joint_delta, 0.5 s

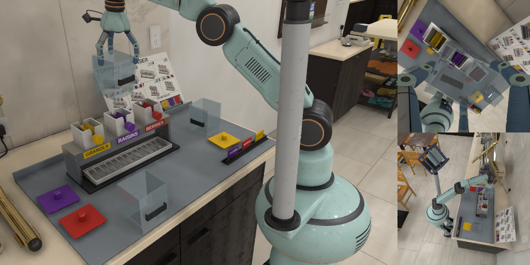R joints -22 39 33 -2 97 100, 586 231 402, 10 4 -99, 20 -98 -2, 111, tips 0 -64 147, 55 31 147, -55 31 147. Torso joints 310. Base. Camera -339 790 698, 61 -63 -49, -72 -70 1

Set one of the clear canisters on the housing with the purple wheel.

R492539530501494616485t500515501i476489499m524488499 B500500500
